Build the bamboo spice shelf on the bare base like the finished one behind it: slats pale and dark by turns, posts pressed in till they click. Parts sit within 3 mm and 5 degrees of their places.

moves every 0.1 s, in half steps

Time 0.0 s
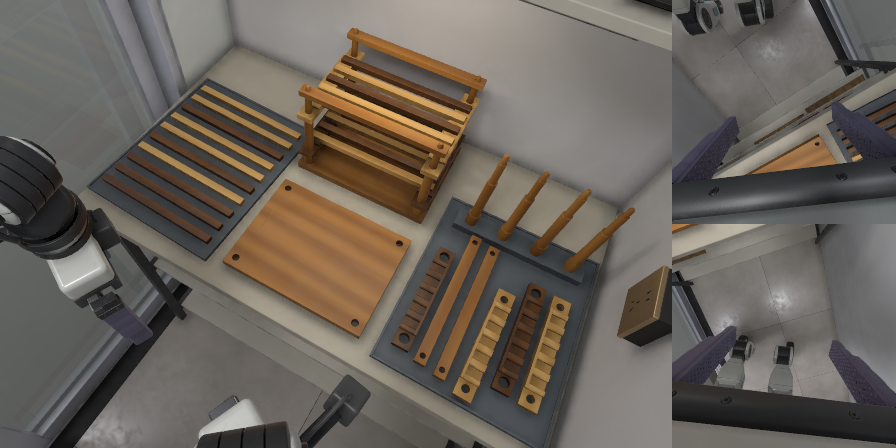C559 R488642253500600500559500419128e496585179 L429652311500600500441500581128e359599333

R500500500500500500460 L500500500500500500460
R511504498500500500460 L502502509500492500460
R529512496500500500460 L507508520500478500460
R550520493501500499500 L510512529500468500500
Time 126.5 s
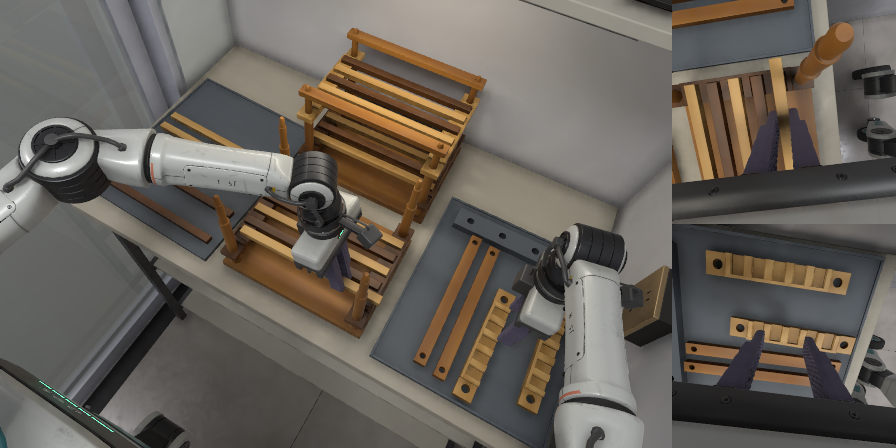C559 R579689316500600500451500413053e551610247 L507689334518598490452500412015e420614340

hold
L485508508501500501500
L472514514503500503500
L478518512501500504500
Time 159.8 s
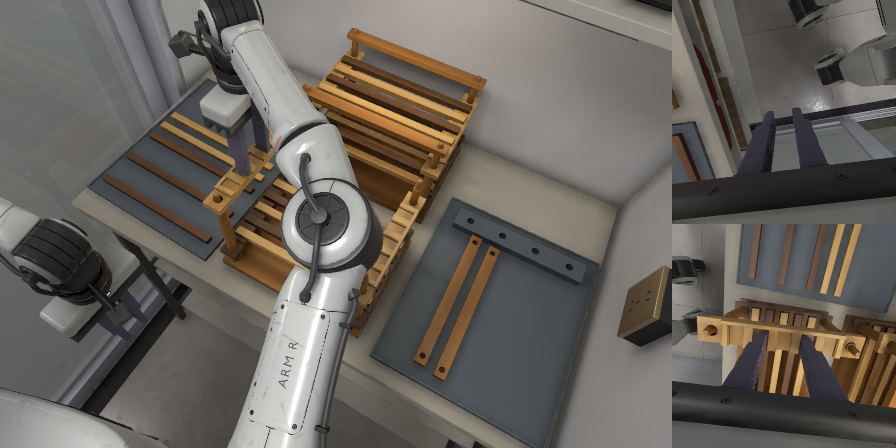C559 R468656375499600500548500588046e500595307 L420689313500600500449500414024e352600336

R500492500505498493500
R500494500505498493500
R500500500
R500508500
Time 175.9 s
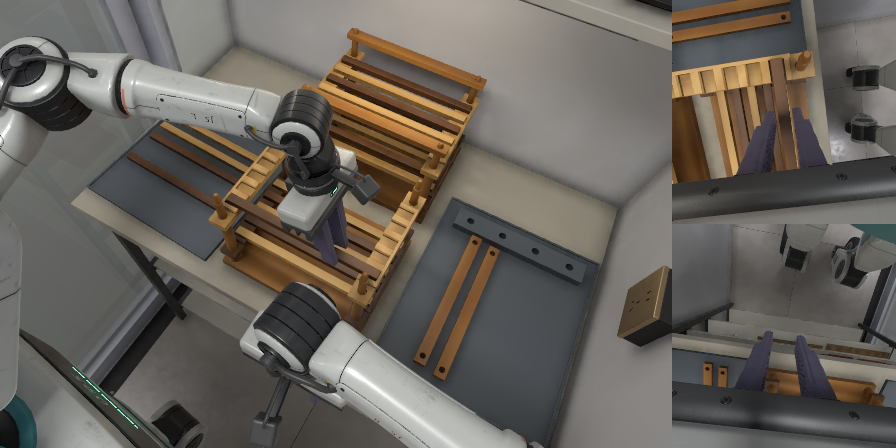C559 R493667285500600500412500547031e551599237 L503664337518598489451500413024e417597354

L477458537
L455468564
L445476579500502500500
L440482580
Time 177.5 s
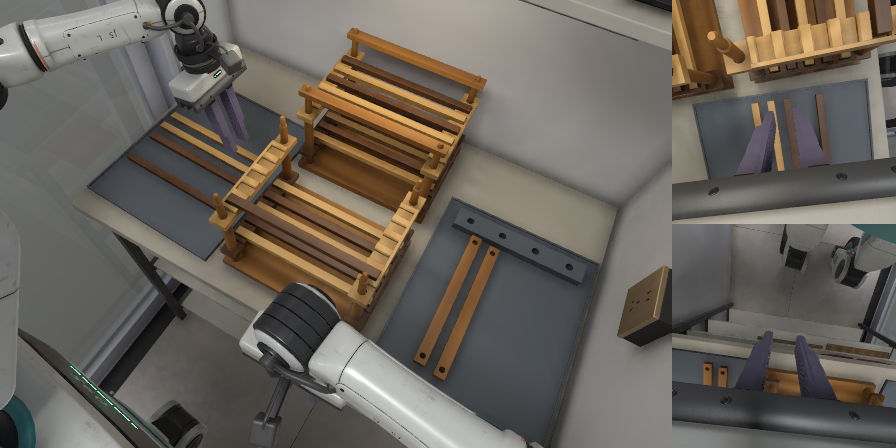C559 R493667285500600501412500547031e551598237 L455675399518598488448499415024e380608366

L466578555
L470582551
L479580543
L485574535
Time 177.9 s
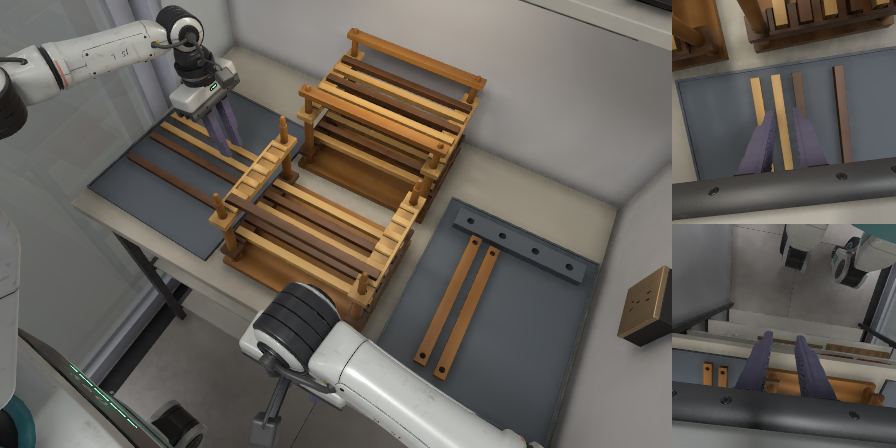C559 R493667285500600501412500547031e551598237 L449693410518598488448499415024e382617366

L492558521
L497538511
L500516506
L500504500
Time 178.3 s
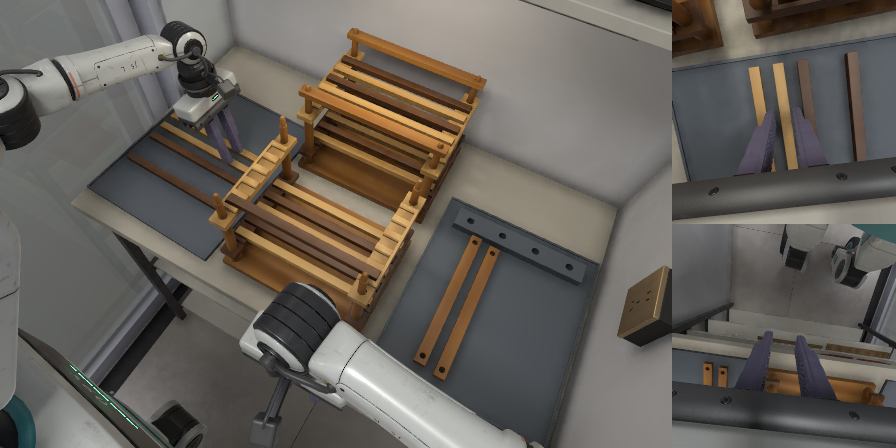C559 R493667285500600500412500547031e551598237 L448700412518598489448500415024e385622366

hold
hold
hold
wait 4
L499512499
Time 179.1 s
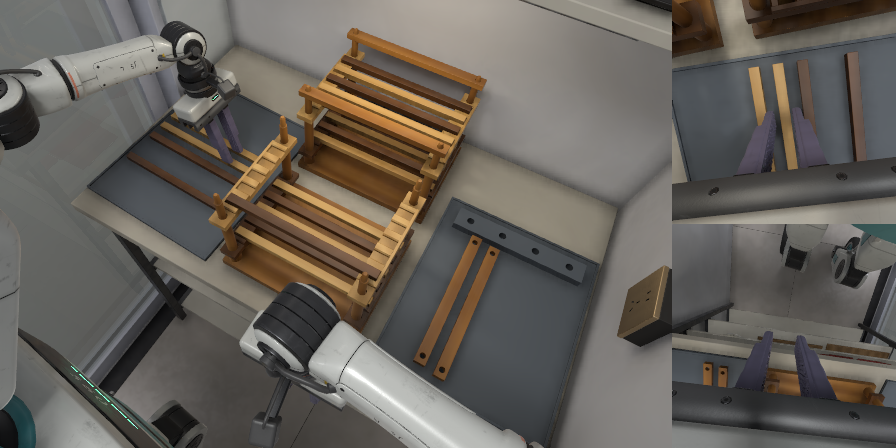C559 R493667285500600500412500547031e551598237 L448700412518598489448500415024e384622366

L499526499
L499530499
L500526500
L500522500
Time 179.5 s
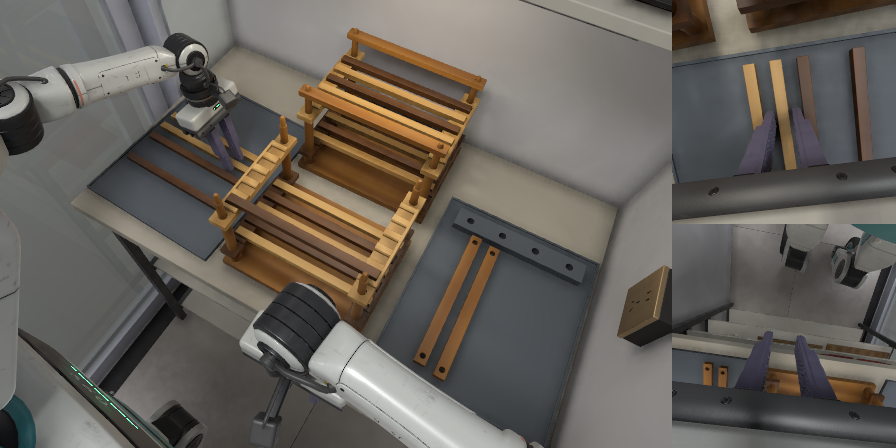C559 R493667285500600500412500547031e551598237 L448705412518598489448500415024e385625366

L500518500
hold
hold
L501500501500500500476
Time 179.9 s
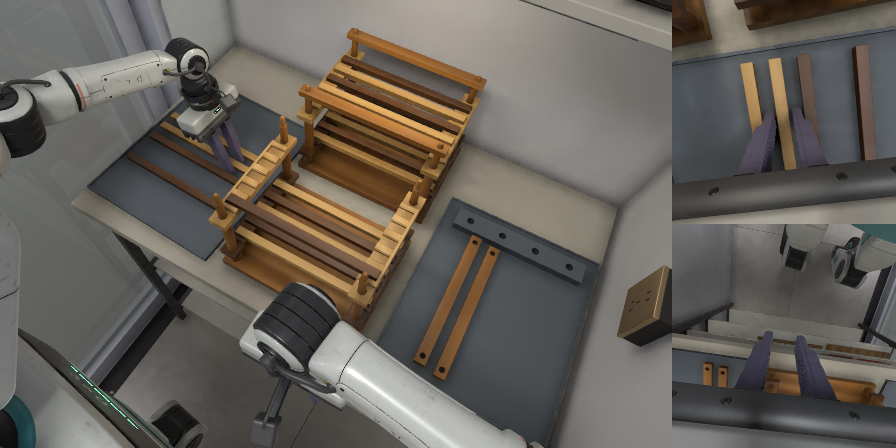C559 R493667285500600500412500547031e551598237 L448708412518598489448500415024e385626366

hold
hold
hold
hold
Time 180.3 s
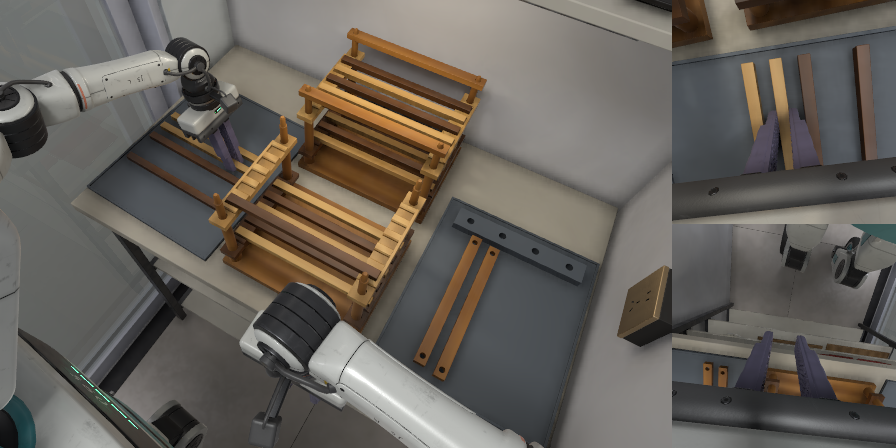C559 R493667285500600500412500547031e551598237 L448708412518598489448500415015e386626366

hold
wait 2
L500480500
L499460499e493472504
L497442497
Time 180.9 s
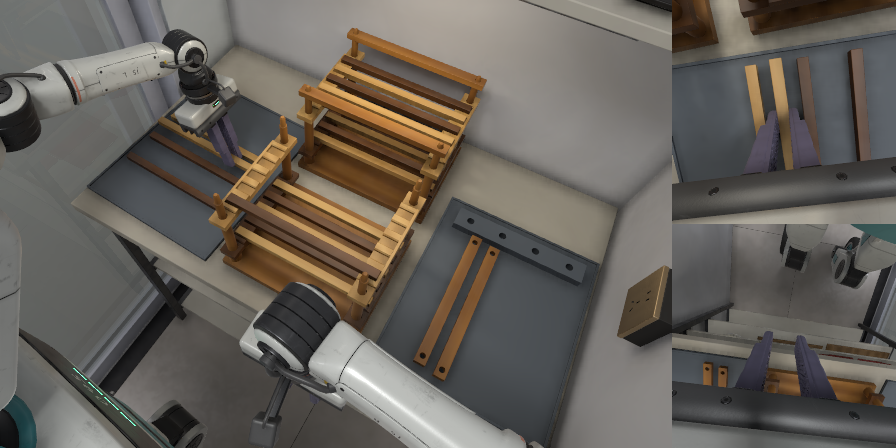C559 R493667285500600500412500547031e551599237 L448702412518598489448500415015e384623366

L495430494
L492412488
L492400483
L497396476500498500500
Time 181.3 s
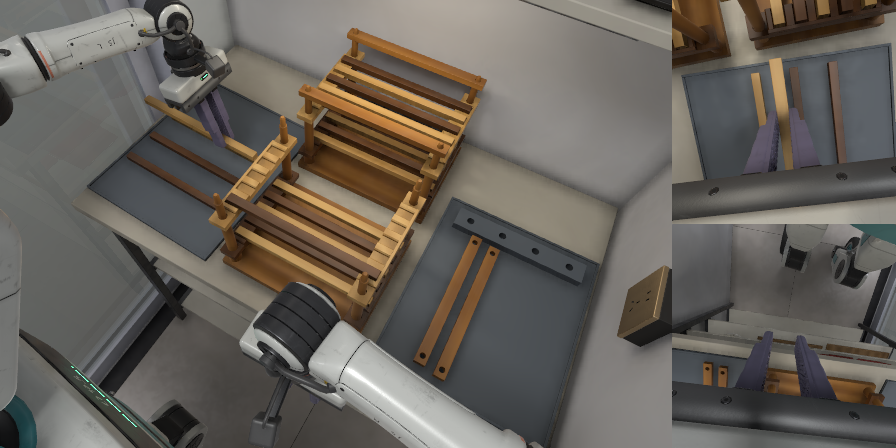C559 R493667285500600500412500547031e551599237 L446682409518598489448500414015e379614366

L505398466
L515404457499500501500
L525412448
L543428437
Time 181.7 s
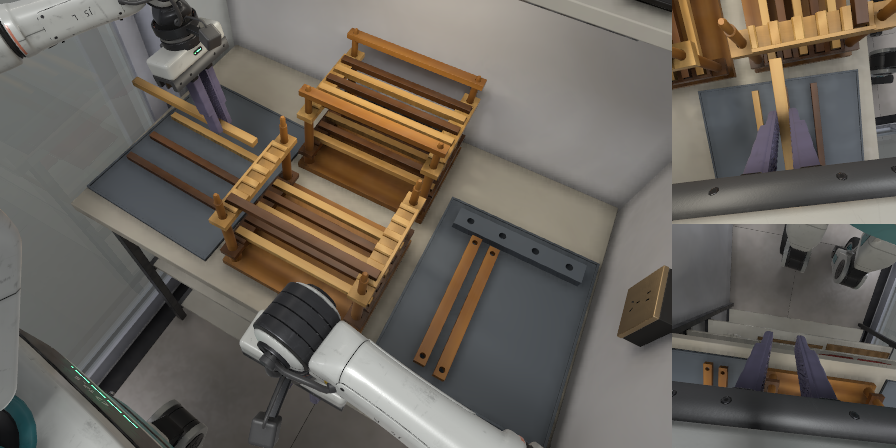C559 R493667285500600500412500547031e551599237 L450664400518598489449500414015e376605365

L555444429e520464493
L565464426500498500500
L571478423
L576490423
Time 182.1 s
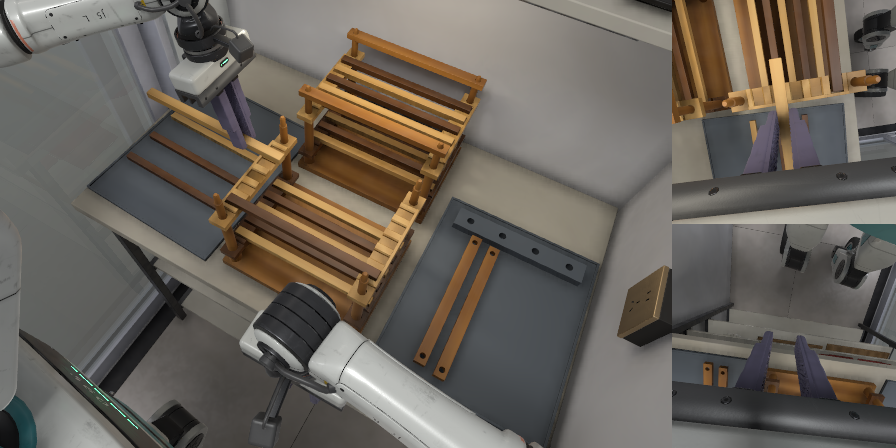C559 R493667285500600500412500547031e551599237 L463655384518598490450500413015e382598363

L578496425499500499500
L579504426
L580508428
L580510428e569492484
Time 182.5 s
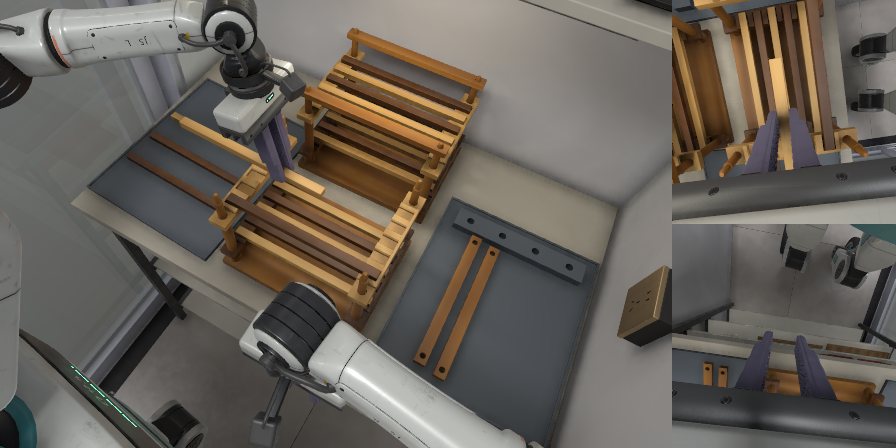C559 R493667285500600500412500547031e551599237 L483655366518598489450500413015e395597362

L580510428499498499500e570492480
L580508428e572494476
L579510429
L574510433
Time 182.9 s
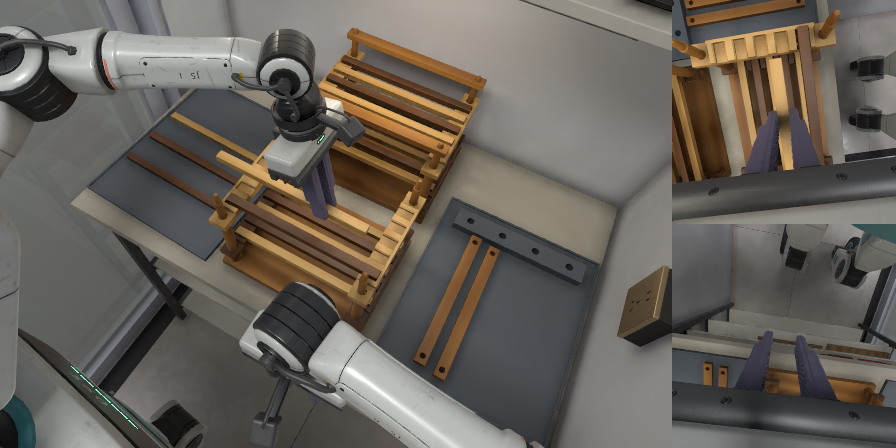C559 R493667285500600500412500547031e551598237 L501658350518598489451499413015e411596356

L570512440
L550514457500498500500
L527516476
L510512491
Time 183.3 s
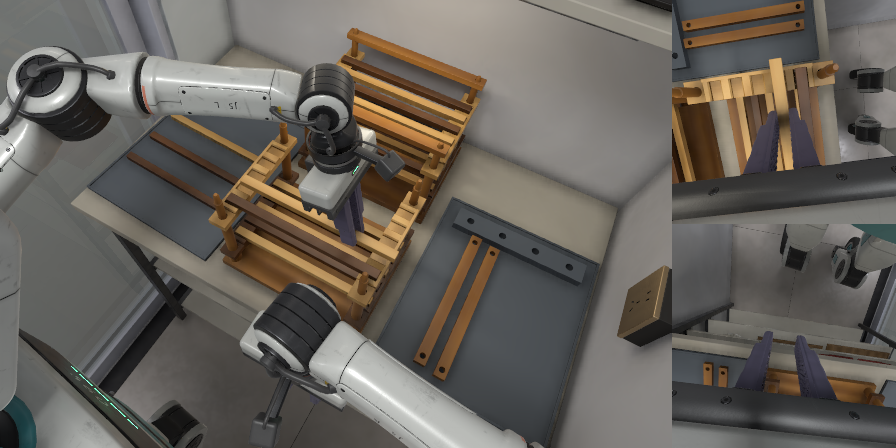C559 R493667285500600500412500547031e551598237 L510661342518598489452499413015e423597350

hold
hold
hold
L485506508501502501500
L475514514
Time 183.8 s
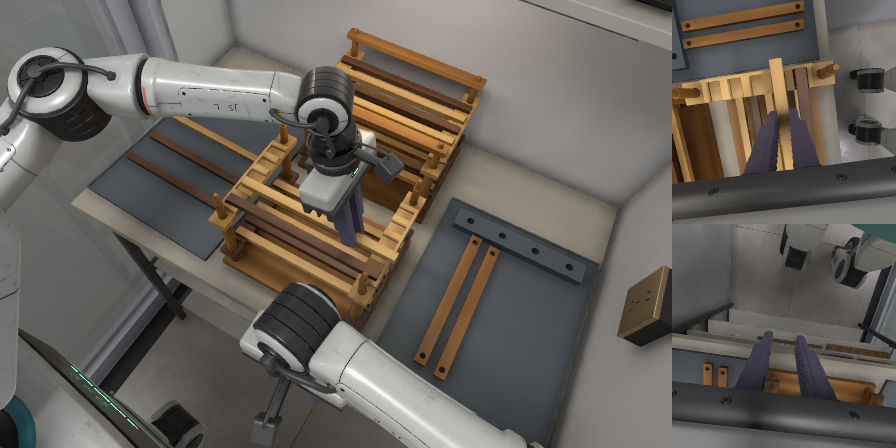C559 R493667285500600500412500547031e551598237 L510661342518598489451499413015e422598351

L479520513503500503500
L490520507
L501512499501500504500
L506506497
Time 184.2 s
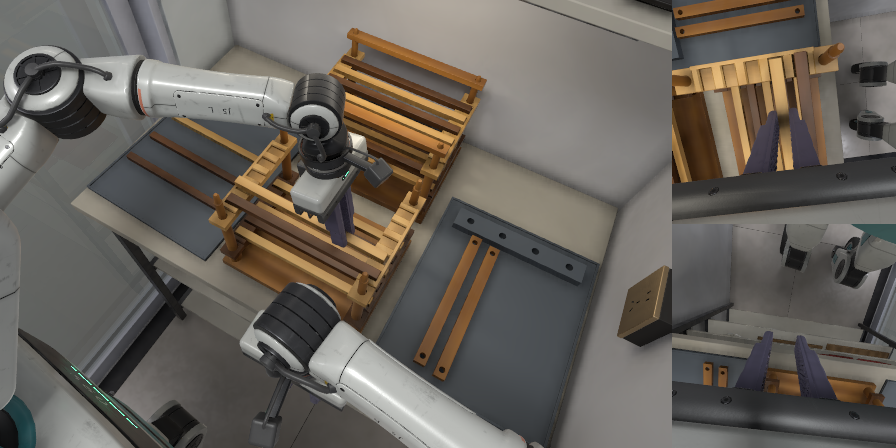C559 R493667285500600500412500547031e551598237 L507665344516598491451500413015e421599352

L504504496499500499500
L501506499497500494500
L500504500497500494500
hold
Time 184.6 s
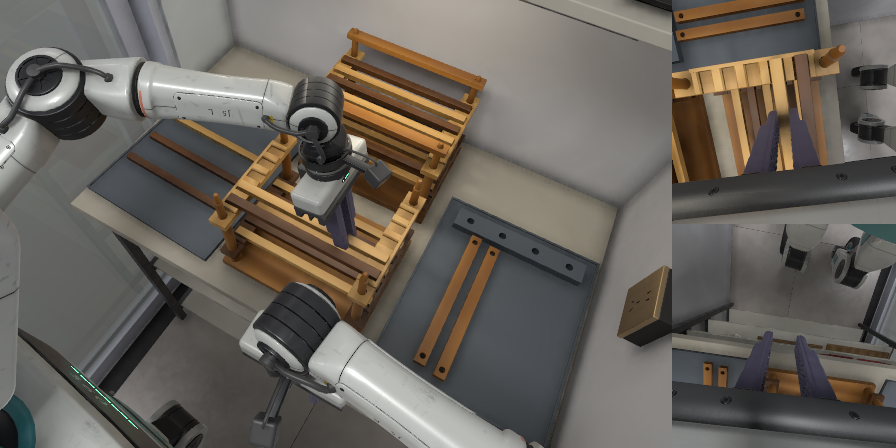C559 R493667285500600500412500547031e551598237 L507666343518598489451500413015e420600353

hold
L500500500500500500510
L500500500500500500509
hold
hold
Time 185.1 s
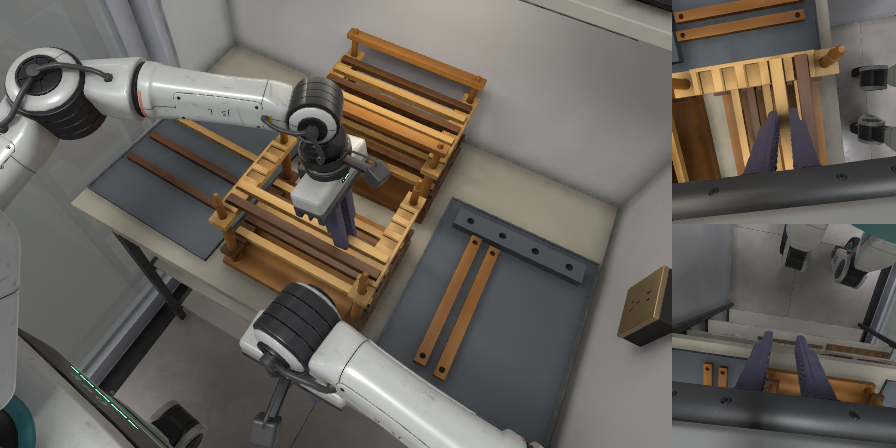C559 R493667285500600500412500547031e551598237 L507666343518598489451500413024e420600353

hold
hold
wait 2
L494480503
L483460508
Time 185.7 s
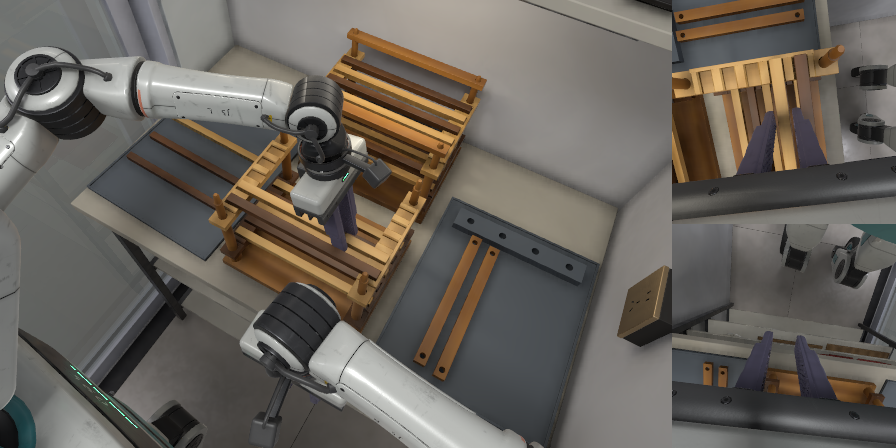C559 R493667285500600500412500547031e551598237 L507665343518598489451500413024e419599353

L455458522
L427468539
L414476551500502500500
L412480555e414490526
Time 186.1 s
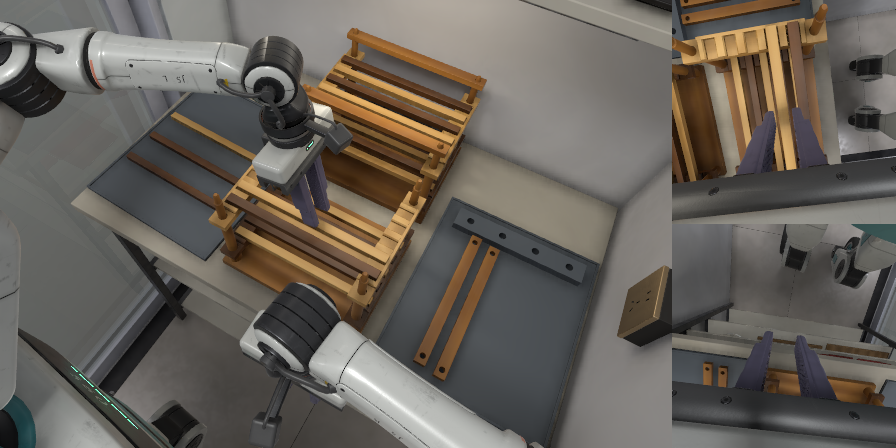C559 R493667285500600500412500547031e551598237 L493657351519598490451500413024e405596359

L412486558e417494521
L413492559499502501500e421502517
L416502562
L417512564500502503500
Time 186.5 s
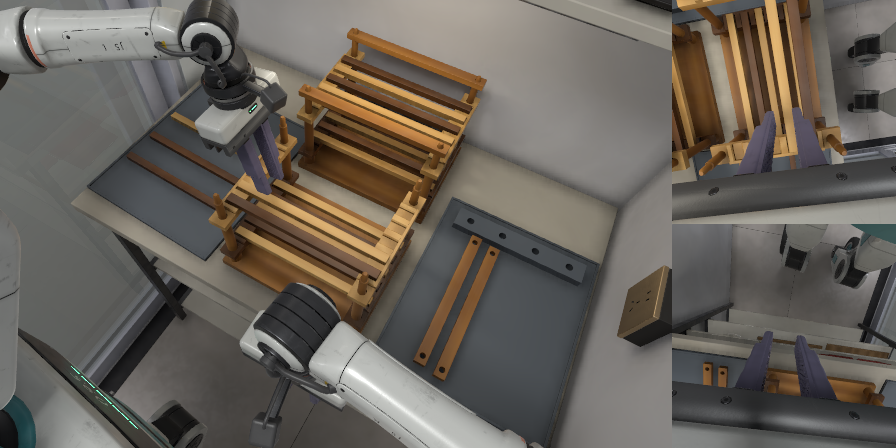C559 R493667285500600500412500547031e551599237 L476655362519598489450500414024e386596363

L420526564
L423538561501502501500
L425550557
L428560549
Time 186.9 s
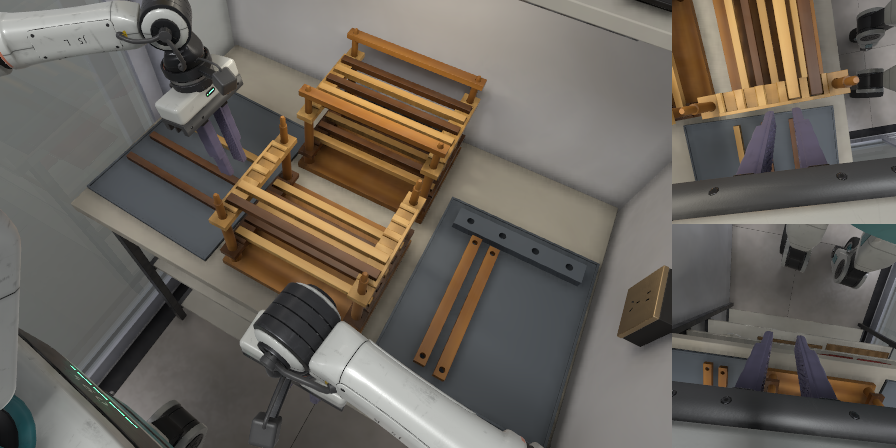C559 R493667285500600501412500547031e551598237 L458662376518598489448500414024e372602364

L433570542
L439576536e453530496
L440582529e456526493
L446584524
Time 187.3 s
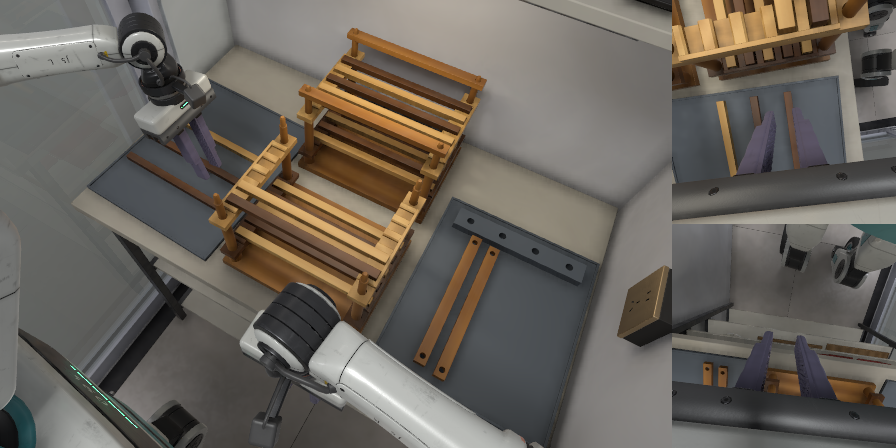C559 R493667285500600500412500547031e551599237 L442680386518598489448500414024e361609363

L454584517
L464580514
L475562509
L488540505
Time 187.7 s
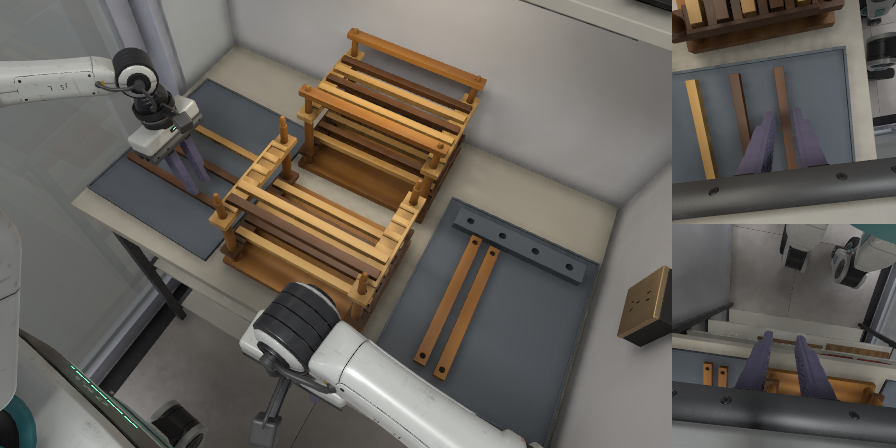C559 R493667285500600500412500547031e551599237 L434697389518598489448500414024e356616362

L496520501
hold
hold
hold
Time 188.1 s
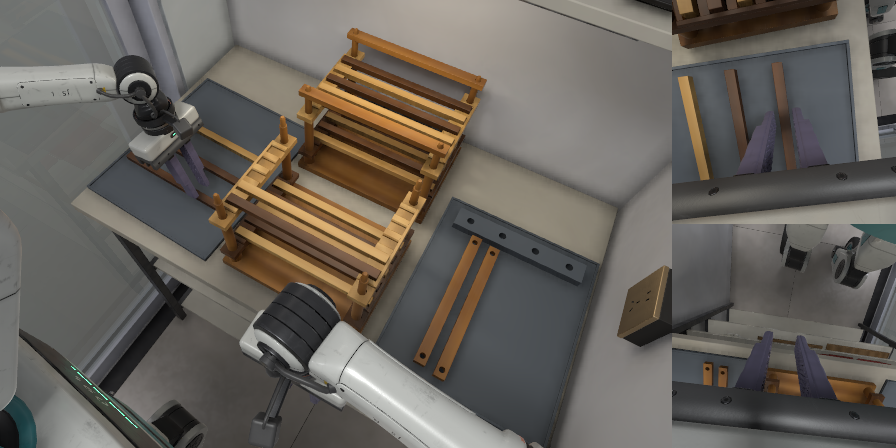C559 R493667285500600500412500547031e551599237 L433699389518598489448500414024e356617362

L501514499500502500500
L503526500
L501530499
L500526500
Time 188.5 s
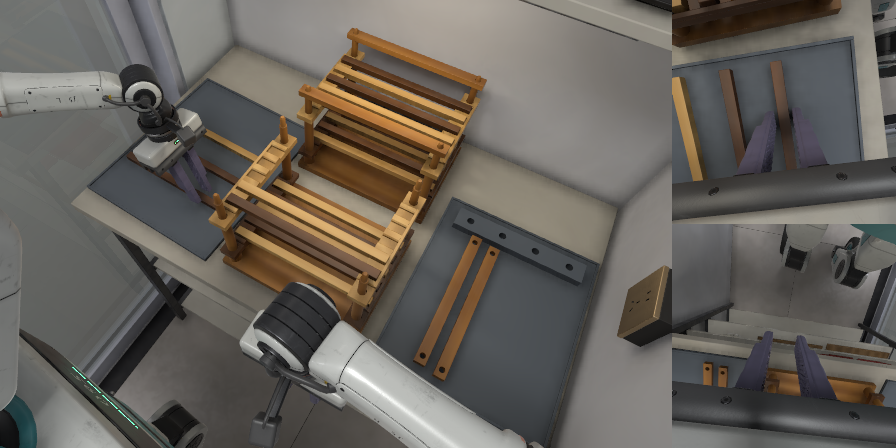C559 R493667285500600500412500547031e551599237 L434705389518598489448500415024e357619363

L500522500
L501518501
L501510501
hold
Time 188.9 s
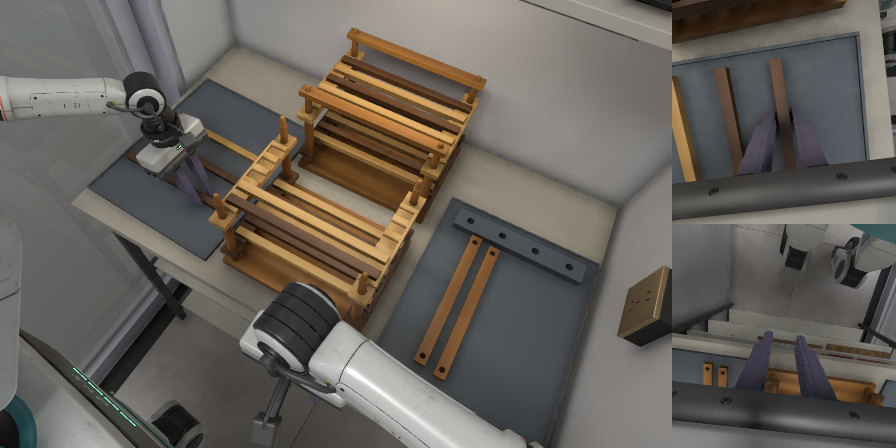C559 R493667285500600500412500547031e551599237 L434708389518598489448500415024e358620363

hold
L499500499500500500476
hold
hold
hold
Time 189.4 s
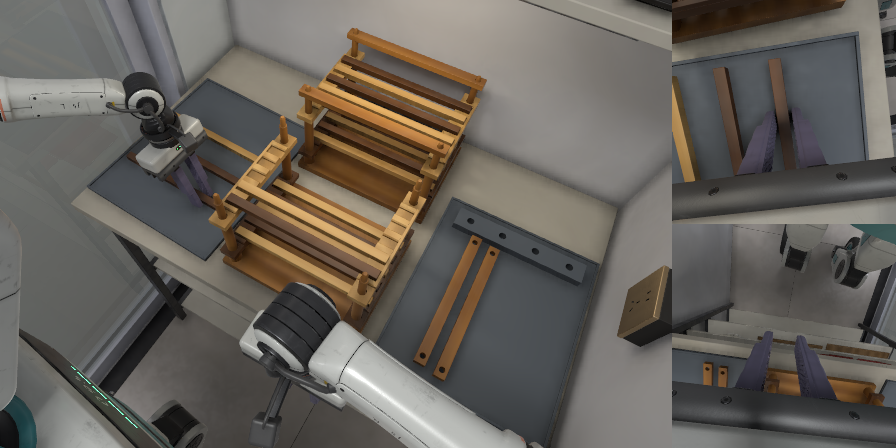C559 R493667285500600500412500547031e551599237 L434708389518598489448500415015e358620363

hold
hold
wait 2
L500482500
L501462501
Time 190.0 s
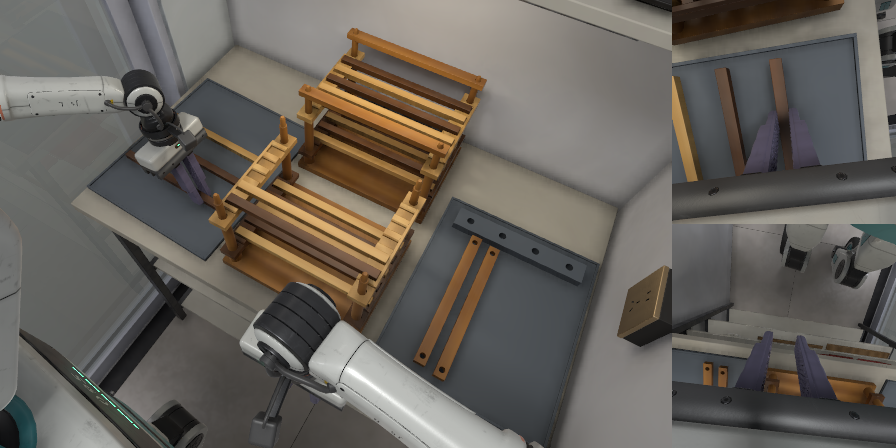C559 R493667285500600500412500547031e551599237 L434705389518598489448500415015e357620363

L503444503
L503432503e499468499
L508416503
L515402508
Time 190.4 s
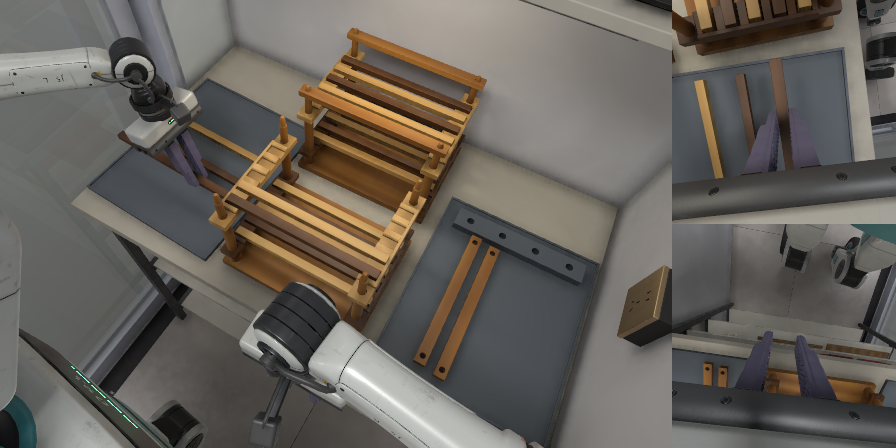C559 R493667285500600500412500547031e551599237 L435691389518598489448500415015e356614362

L524398508
L529398506499498501500
L540402502
L550410498
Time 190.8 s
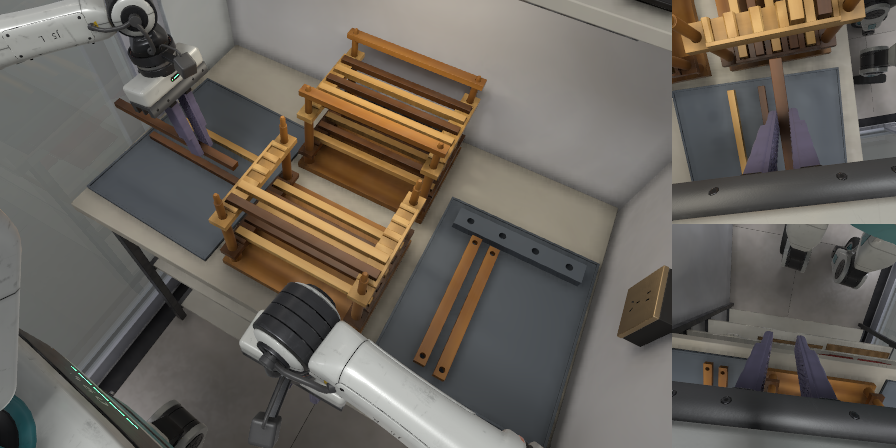C559 R493667285500600500412500547031e551599237 L443666391518598489449499414015e363606363

L564424488
L578440476e565464501
L587462465501498499500e567470499
L590482454e568482498
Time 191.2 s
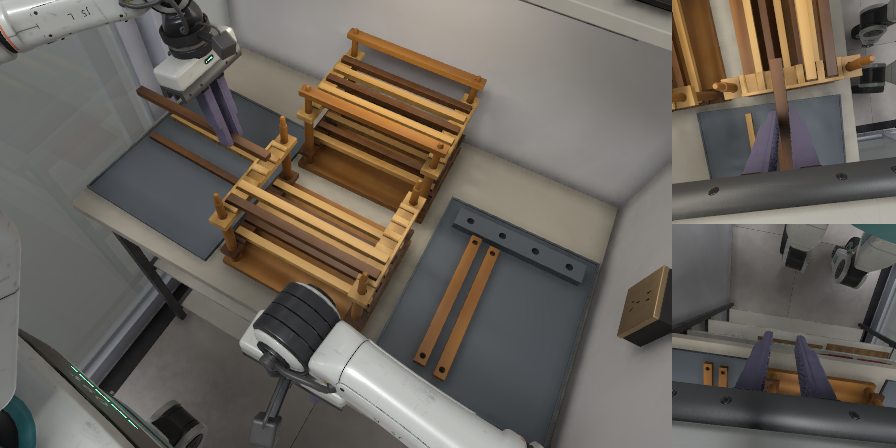C559 R493667285500600500412500547031e551598237 L460655384518598489449500414015e377599364

L591498448e570490497
L591506445
L590512441
L588514442500498500500
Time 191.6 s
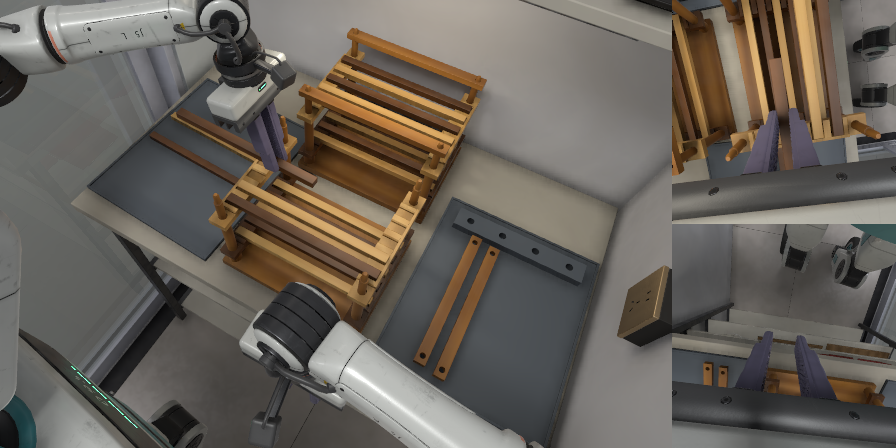C559 R493667285500600500412500547031e551598237 L480657372518598489449500414015e393598362

L587514441
L587512441
L585508439
L585506439
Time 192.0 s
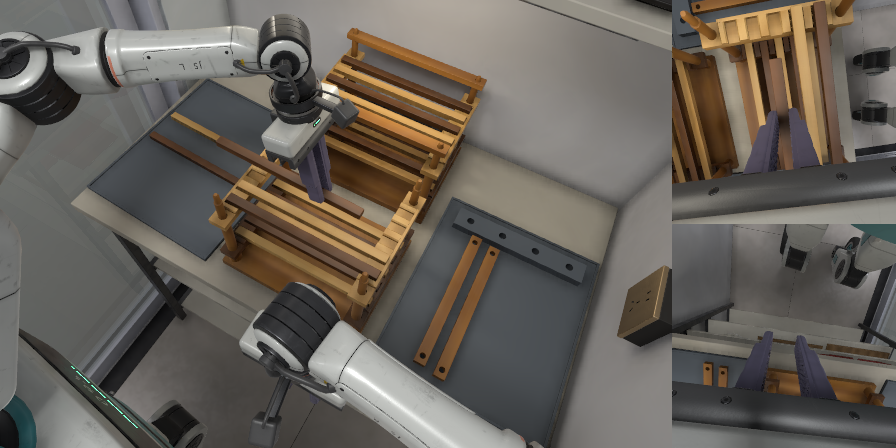C559 R493667285500600500412500547031e551598237 L497659360517598489450499413015e411598357

L581504443501498499500
L574504450
L554506465
L532510479
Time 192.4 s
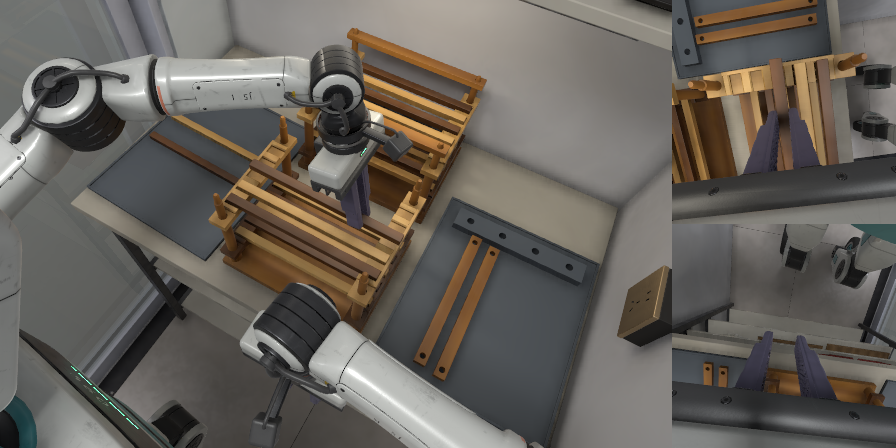C559 R493667285500600500412500547031e551598237 L513660349518598490451500413015e426600348

L513506491
L503502497
hold
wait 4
L499500501
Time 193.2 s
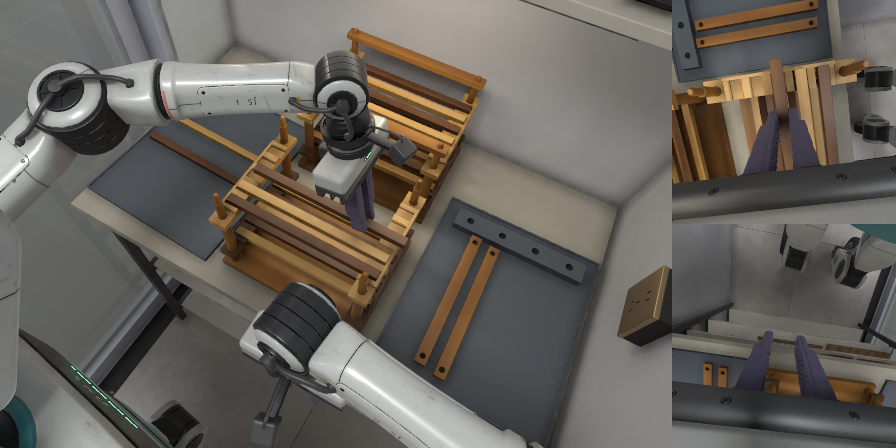C559 R493667285500600500412500547031e551598237 L514661348518598490451500413015e427600348

hold
hold
hold
L487508506e488494508
L475516514501500501500
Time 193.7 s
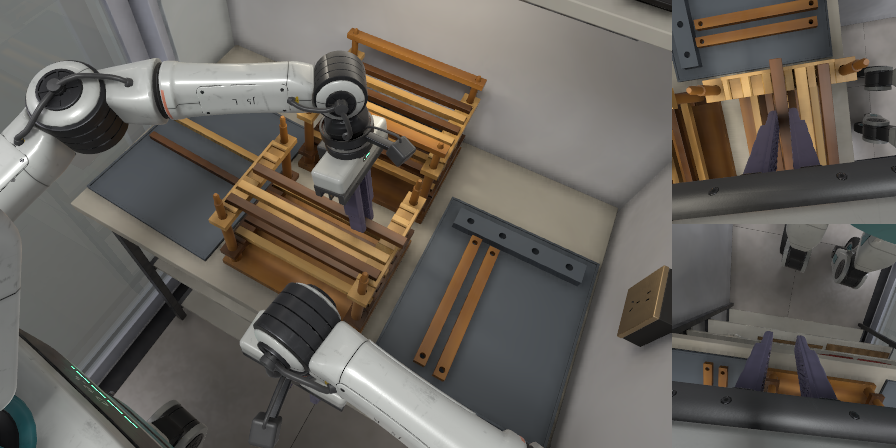C559 R493667285500600500412500547031e551599237 L514661349518598490451500413015e426600348

L479518513503500503500
L491520505501500504500
L501514499
L507506496
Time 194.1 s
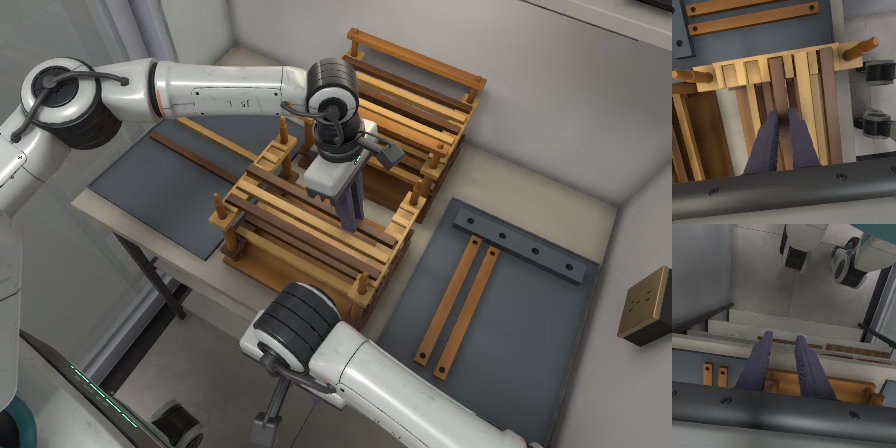C559 R493667285500600500412500547031e551599237 L511665351516598491451500413015e425601350

L506504497500500497500
L501506499497500494500
hold
L500502500
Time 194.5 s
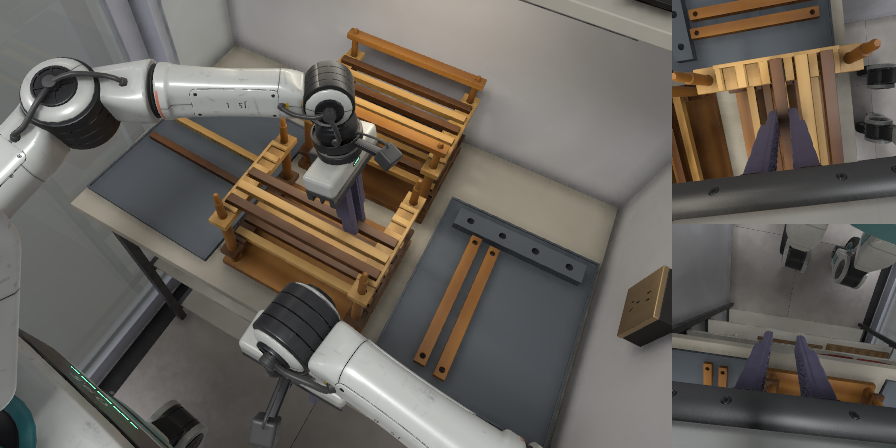C559 R493667285500600500412500547031e551599237 L511666350519598490451500413015e424601350

hold
hold
L500502500500500500510
L500502500500500500509
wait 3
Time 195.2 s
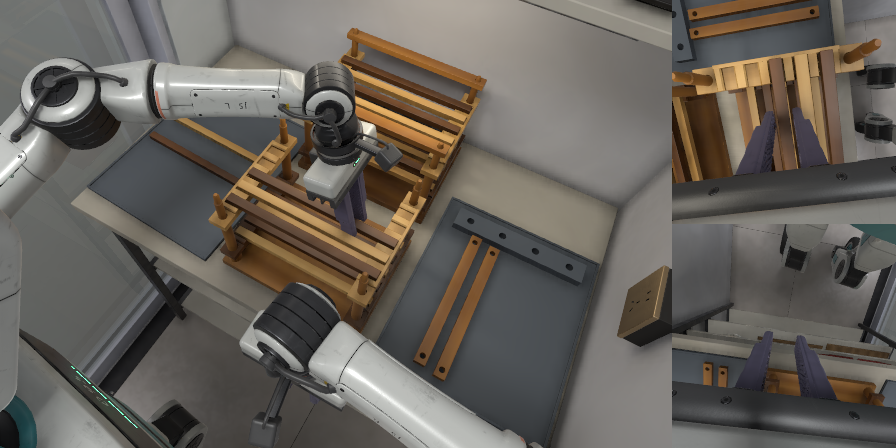C559 R493667285500600500412500547031e551599237 L511667350518598490451500413025e424602351

hold
hold
hold
R518508517 L496480504
R538516536 L484460509
